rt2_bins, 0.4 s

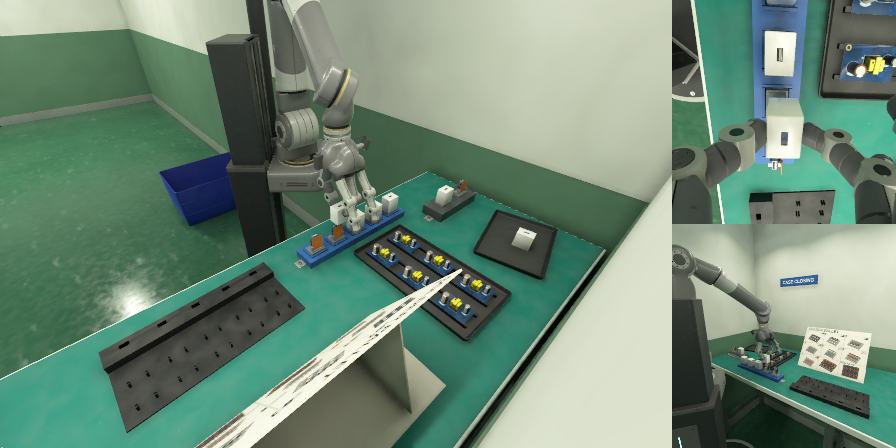R 198 -340 131, 4 -3 -100, 64 -77 5, 23, tips 0 -24 175, 30 95 176, 0 22 177, -30 95 177. Base. Camera 190 -987 564, 0 80 -61, 100 0 0

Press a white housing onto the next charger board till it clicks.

0 121 128 125 128 129 126 241 128 128 128 128 128 128 128 128 128 128 128 128 128 128 128
